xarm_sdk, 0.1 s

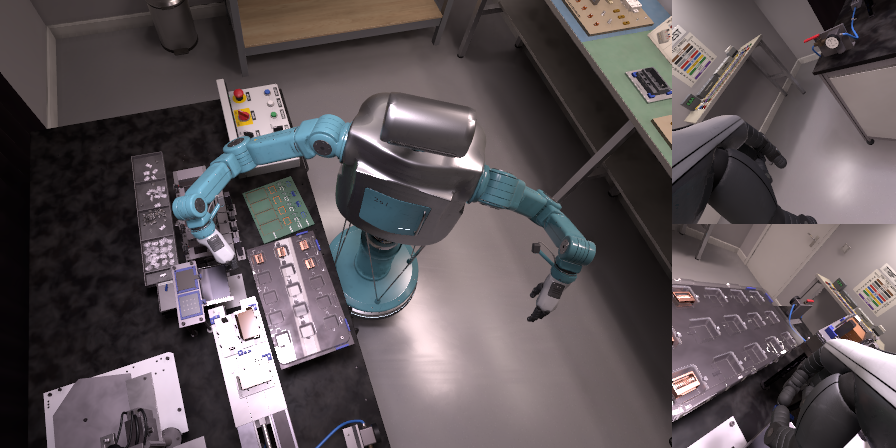R 432 -415 386, 3 3 -100, 55 83 5, 0, tips 18 37 106, 19 54 108, 6 45 64. L 265 465 412, 0 0 -100, -100 -1 0, 39, tips 15 -10 124, 15 -84 125, 6 -44 74. Base. Camera 811 -28 1634, -44 -9 -89, -32 95 6
right.set_servo_cartesian([431.7, -414.6, 385.9, 177.3, 0.5, 146.7])
right.set_gripper_position(0)
right.move_thumb(17.8, 36.5, 106.1)
right.move_index(19.3, 53.7, 108.0)
right.move_middle(6.3, 44.6, 63.8)
left.set_servo_cartesian([265.1, 465.1, 412.1, -179.9, -0.1, -89.6])
left.set_gripper_position(346)
left.move_thumb(15.1, -9.8, 124.1)
left.move_index(14.8, -84.0, 125.3)
left.move_middle(6.1, -43.8, 74.1)
base.move(0.0, 0.0, 0.0)

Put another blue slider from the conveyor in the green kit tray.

right.set_servo_cartesian([392.0, -387.6, 374.9, 176.9, 0.0, 156.2])
right.move_thumb(18.6, 42.6, 103.0)
right.move_index(20.0, 48.6, 104.7)
right.move_middle(6.3, 44.7, 63.7)
left.set_gripper_position(347)
left.move_thumb(14.4, -9.3, 124.1)
left.move_index(14.9, -83.4, 125.3)
left.move_middle(6.1, -43.8, 74.2)
base.move(0.1, 0.0, 0.0)
